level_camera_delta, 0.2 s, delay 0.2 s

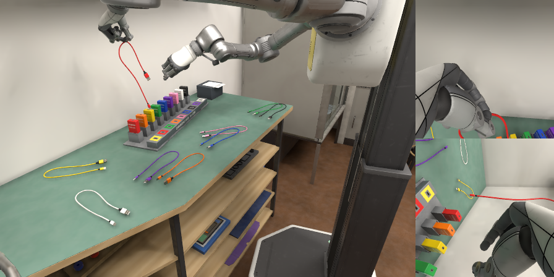R -174 298 1098, -62 65 45, -59 0 -81, 10, tips 15 32 134, 17 69 135, 7 47 81, -11 44 71. L -292 135 978, 20 83 51, 96 -7 -26, 0, tips 19 -48 123, 19 -58 125, 7 -48 68, -11 -47 60. Base. Camera 1373, -2 48 88, 100 4 0

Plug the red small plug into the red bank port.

R448507425500492500500t500500500i500500500m500500500r500500500 L476504508506518505500t505468479i507529477m500500500r500500500 B500500500
